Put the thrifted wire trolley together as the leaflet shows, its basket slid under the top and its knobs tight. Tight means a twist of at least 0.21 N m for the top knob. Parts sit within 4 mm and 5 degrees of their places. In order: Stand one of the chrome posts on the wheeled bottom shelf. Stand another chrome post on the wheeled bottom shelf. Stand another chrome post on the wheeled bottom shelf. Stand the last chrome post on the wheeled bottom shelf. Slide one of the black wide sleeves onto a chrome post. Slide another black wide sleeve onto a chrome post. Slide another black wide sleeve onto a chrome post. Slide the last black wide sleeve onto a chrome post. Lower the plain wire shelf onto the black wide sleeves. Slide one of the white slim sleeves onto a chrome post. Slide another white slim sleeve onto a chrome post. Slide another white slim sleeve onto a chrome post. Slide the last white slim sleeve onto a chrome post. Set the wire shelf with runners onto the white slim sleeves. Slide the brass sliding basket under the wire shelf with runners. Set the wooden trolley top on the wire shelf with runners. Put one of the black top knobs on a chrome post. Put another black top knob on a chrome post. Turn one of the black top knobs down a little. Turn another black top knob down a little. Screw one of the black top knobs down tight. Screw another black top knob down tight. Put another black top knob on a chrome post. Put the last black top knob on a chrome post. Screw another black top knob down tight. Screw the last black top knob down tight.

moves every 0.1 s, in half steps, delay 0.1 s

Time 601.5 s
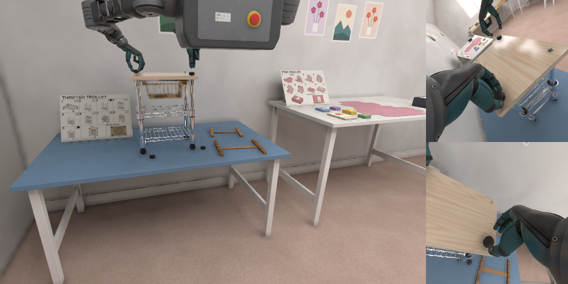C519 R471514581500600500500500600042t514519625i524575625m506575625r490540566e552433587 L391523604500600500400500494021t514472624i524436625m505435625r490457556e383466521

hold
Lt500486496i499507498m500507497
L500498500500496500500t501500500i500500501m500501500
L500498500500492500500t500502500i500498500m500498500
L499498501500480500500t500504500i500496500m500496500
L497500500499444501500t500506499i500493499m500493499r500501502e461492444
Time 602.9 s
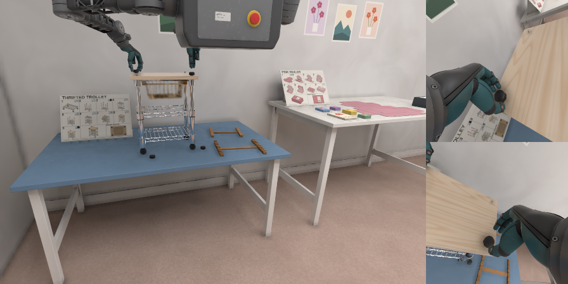C519 R471514581500600500500500600042t514519625i524575625m506575625r490540566e551433587 L390523604499600499464499407036t515479624i524427625m506428625r490460566e370458495

L501500499499426499500e501474501
L503500500499426499500
L500500503500418500500
L499500501500408500500
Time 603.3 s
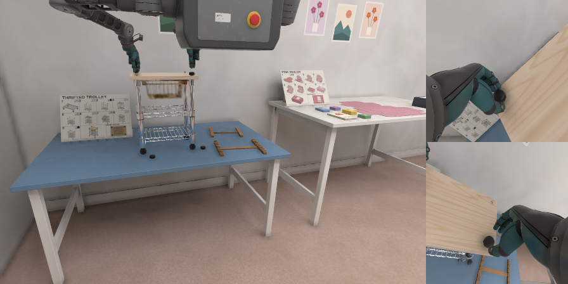C519 R471514581500600500500500600042t514519625i524575625m506575625r490540566e552433587 L391523604500600499513499401036t515479624i524427625m506428625r490460566e370454495

L500500500500400500500e520494555
L501500501499390499500
L501502501499382499500
L503502500499378499500e553500597
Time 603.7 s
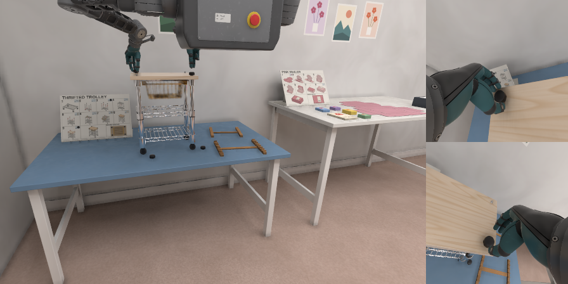C519 R471514581500600500500500600042t514519625i524575625m506575625r490540566e552433587 L390523604500600500572500430036t515479624i524427625m506428625r490460566e373453505

L501502499497388500500
L501500499497410500500
L501504499496440499500
L501504499497470500500
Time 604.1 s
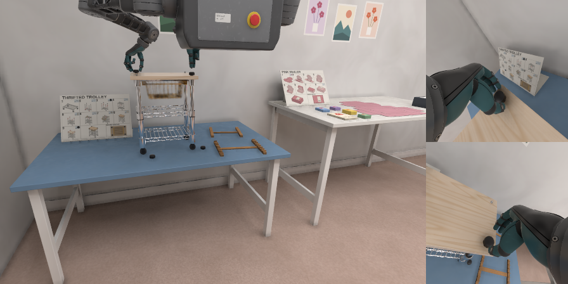C519 R471514581500600500500500600042t514519625i524575625m506575625r490540566e552433587 L390522605500600501600500498036t515479624i524427625m506428625r490460566e383454521

hold
L501500499500500500500
hold
hold
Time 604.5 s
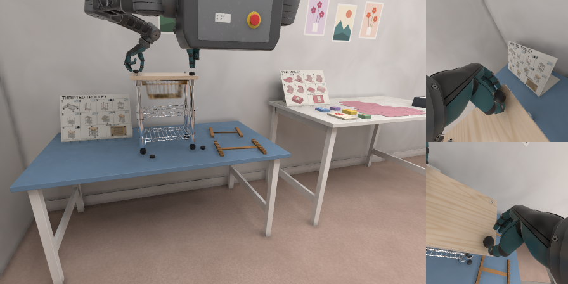C519 R471514581500600500500500600042t514519625i524575625m506575625r490540566e552433587 L391523604500600500599500511036t515479624i524427625m506428625r490460566e385455524

Lt500497501i499505500m500505500
L499500501500502500500
Lt500496500i500505500m500505500
L500500500500504500500t500495500i500505500m500505500
